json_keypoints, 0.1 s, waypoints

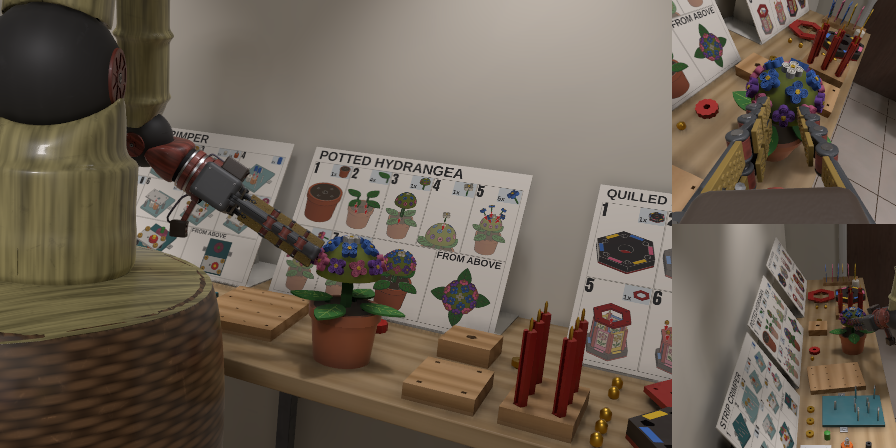R 448 113 161, 60 -63 -49, -62 -76 22, 29. Base. Camera -255 -707 412, 67 72 -19, 74 -66 8
{"arm": {"points": [376.1, 188.7, 219.6, 463.5, 131.4, 155.9, 433.4, 94.4, 166.6]}, "base": [0.0, 0.0, 0.000]}

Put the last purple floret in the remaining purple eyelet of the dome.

{"arm": {"points": [370.9, 197.4, 224.5, 458.4, 140.1, 160.7, 428.3, 103.2, 171.3]}, "base": [0.2, 0.1, 0.000]}
